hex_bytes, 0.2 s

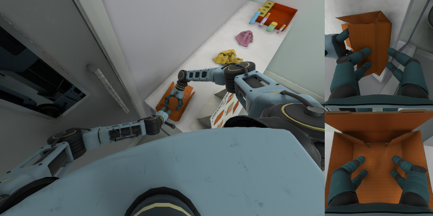R 67 689 322, -32 77 -55, -86 0 51, 57, tips 18 -37 131, 19 37 131, -19 36 131, -19 -36 131. L 21 644 241, 30 79 53, -39 61 -69, 34, tips 19 25 131, 19 -25 131, -19 -25 131, -19 26 131. Base. Head -17 66. Camera 717, 0 91 41, 100 0 0

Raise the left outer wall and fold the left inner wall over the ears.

7FA8007FE8008008007CD8008008008008008008008008008008008008067F289D6FD8107F4AF4800800800800800800800800800800800800800800800800800
